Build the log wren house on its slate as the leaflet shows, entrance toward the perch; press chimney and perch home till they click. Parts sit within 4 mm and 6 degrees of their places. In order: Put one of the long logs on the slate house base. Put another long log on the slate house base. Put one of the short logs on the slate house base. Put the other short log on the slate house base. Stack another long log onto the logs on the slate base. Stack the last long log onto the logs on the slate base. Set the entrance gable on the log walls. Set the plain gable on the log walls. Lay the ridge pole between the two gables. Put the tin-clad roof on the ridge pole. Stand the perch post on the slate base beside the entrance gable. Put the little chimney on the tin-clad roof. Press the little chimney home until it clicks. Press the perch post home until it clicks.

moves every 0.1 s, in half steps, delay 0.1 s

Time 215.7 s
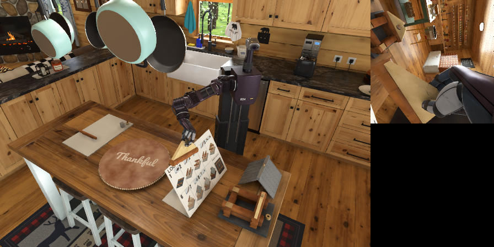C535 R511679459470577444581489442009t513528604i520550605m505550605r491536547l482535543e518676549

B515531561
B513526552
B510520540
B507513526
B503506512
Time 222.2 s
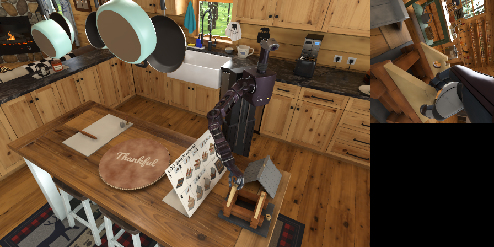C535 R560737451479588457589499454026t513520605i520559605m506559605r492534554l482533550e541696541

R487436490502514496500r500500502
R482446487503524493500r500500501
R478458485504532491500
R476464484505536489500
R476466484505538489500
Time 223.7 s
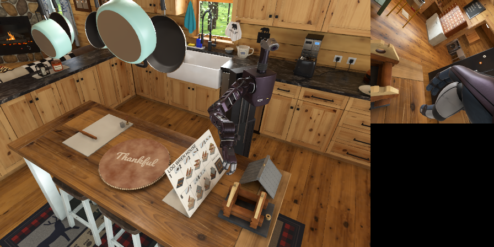C535 R546704448477596488524493403026t513520605i520559605m506559605r492534555l482533550e544682535

R482476487503526493500
R488486488502516496500
R492496489
hold
hold
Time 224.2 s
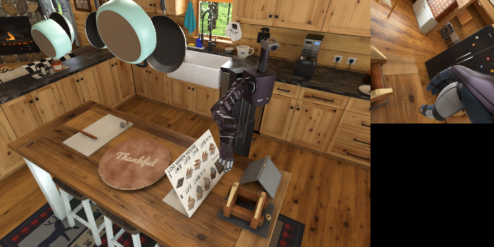C535 R543699447480598493508495400026t513520605i520559605m506559605r492534555l482533550e546680533

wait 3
R496502489
hold
hold
R498504490
hold
hold
B498498499
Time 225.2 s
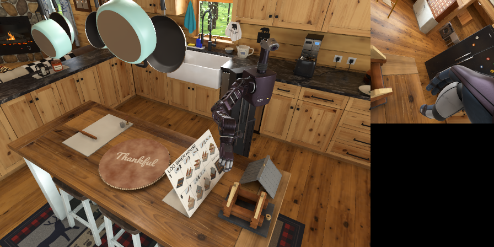C535 R543699447479598493509495401026t513520605i520559605m506559605r492534555l482533550e547680533

B493492494
B486484488
B479476482
B473468476
B467462472
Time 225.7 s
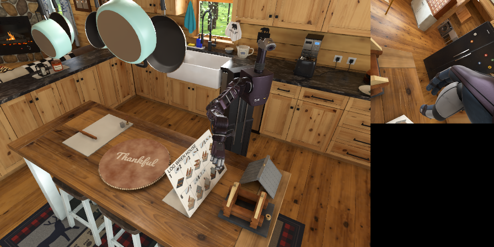C535 R526699453479598494505495400026t513520605i520559605m506559605r492534555l482533550e529680541

B462457468
B458453464
B457451463
B455449462
B455450463
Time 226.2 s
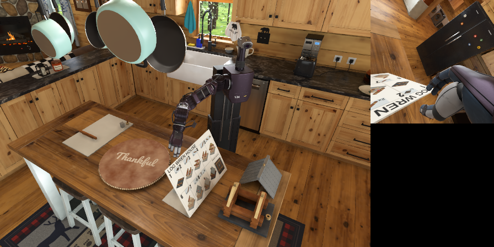C535 R474699478479598496492495400026t513520605i520559605m506559605r492534555l482533550e487680566

B457452464
B462457467
B465461470
B471467475
B477473482
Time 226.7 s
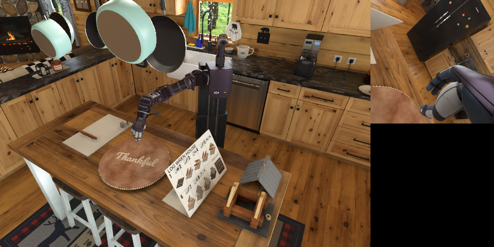C535 R428699508478598499479495402026t513520605i520559605m506559605r492534555l482533550e452680593

B484481486
B491490492
B497495496
B498493495
B495485491
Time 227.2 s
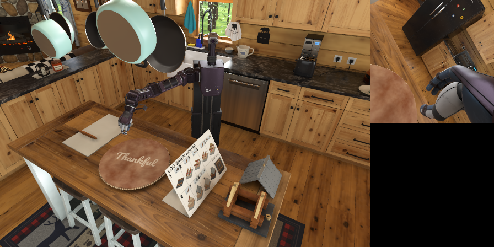C535 R414699519478598500476495403026t513520605i520559605m506559605r492534555l482533550e444680599

B490476485
B486467480
R483504499 B483460475
B481455472
B479450469
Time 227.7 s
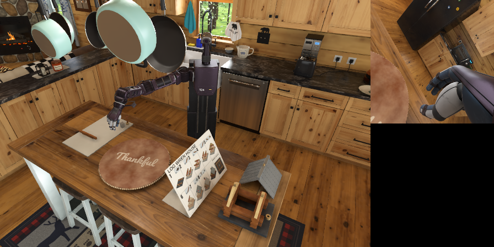C535 R386699536478598501469495405026t513520605i520559605m506559605r492534555l482533550e420680615

B478447467
R490504493 B477445466
B476444465
B476445465
B477446466
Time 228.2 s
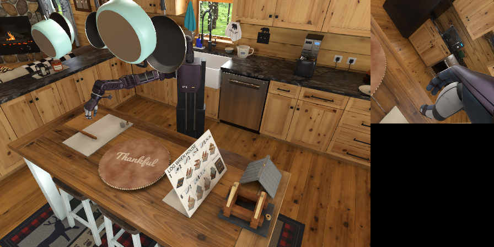C535 R342700567479598504457495410026t513520605i520559605m506559605r492534555l482533550e385680643

B478449469
B481455472
B483460475
B486467479
B490474484
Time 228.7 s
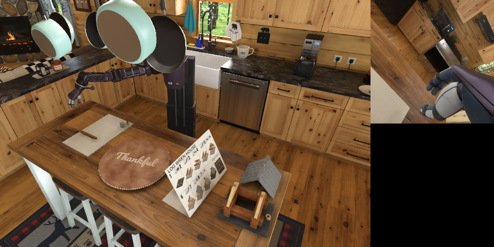C535 R307699600479598506448495415026t513520605i520559605m506559605r492534555l482533550e360680668

B493481489
B496490494
R498504486
hold
hold
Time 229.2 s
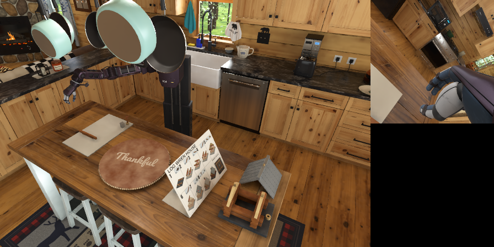C535 R299699608479598507446495416026t513520605i520559605m506559605r492534555l482533550e355680673

hold
hold
hold
hold
hold
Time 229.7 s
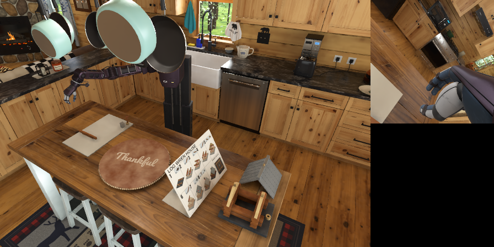C535 R299699608479598507446495416026t513520605i520559605m506559605r492534555l482533550e355680673

hold
hold
R492508494t500502500i499498500m499499500
R496522494t500505499
R500544496t500509498i499495499m500496499r500500498l501500499
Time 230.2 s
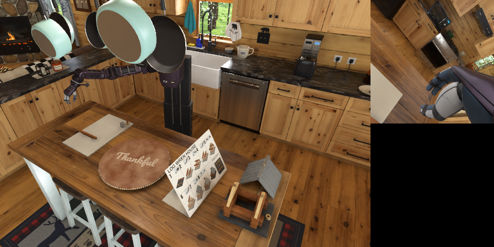C535 R300700608479598507446495416024t513521605i520558605m505558605r492534555l482533550e355681674

R506574496t500503500i500498500m500499500r500500499l501500500
R513596495t500498500i501500500m500499500r500500501
R516608494500498500500t500496501r500500501l500500501
R516612494i500501500
R515612496499498497500
